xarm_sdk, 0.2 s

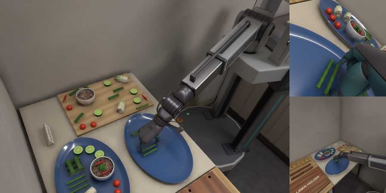R 687 376 24, -3 -1 -100, 95 31 -3, 43, tips 15 2 122, 15 85 122, 7 34 77, -8 30 70, -17 31 62. Base. Camera 922 887 879, -25 -67 -70, -96 26 9
arm.set_servo_cartesian([687.1, 375.5, 24.3, -178.2, -0.1, 108.2])
arm.set_gripper_position(390)
arm.move_thumb(14.9, 1.5, 122.2)
arm.move_index(15.2, 84.8, 122.5)
arm.move_middle(6.7, 33.6, 77.1)
arm.move_ring(-8.5, 29.5, 70.3)
arm.move_little(-17.2, 31.1, 62.2)
base.move(0.0, 0.0, 0.0)

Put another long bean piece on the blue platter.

arm.set_servo_cartesian([691.6, 376.2, 21.1, -178.2, -0.1, 108.1])
arm.set_gripper_position(368)
arm.move_thumb(14.9, 2.0, 122.2)
arm.move_index(15.2, 84.4, 122.5)
arm.move_middle(6.6, 33.6, 77.2)
arm.move_little(-16.3, 31.2, 62.1)
